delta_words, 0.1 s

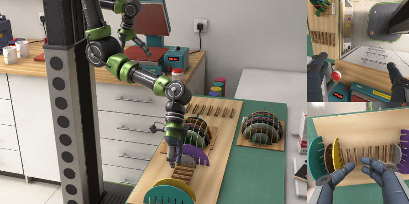R 57 748 1200, 1 100 2, 30 -3 95, 12, tips 0 -15 145, 12 14 146, -12 14 146. L -101 599 1926, 29 95 -9, -91 31 28, 126, tips 0 75 145, 12 -74 147, -12 -74 147. Base. Camera 859, -1 40 92, 100 2 0

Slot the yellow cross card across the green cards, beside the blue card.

R left 12 down 4 near 53 tipnear 1 close 1t500500500i500499500m500499500 L right 0 B500500500
